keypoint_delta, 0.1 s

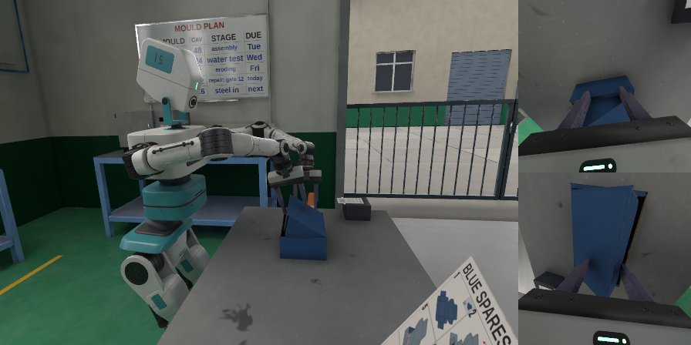R 126 412 1088, 25 95 17, -96 22 15, 74. L 182 453 1182, -4 96 -29, 98 -1 -19, 69. Base. Camera 544, -1 23 97, 100 4 0

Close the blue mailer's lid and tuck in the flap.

R504513499487507503494497502 L500512500503501503494499506 B500500500
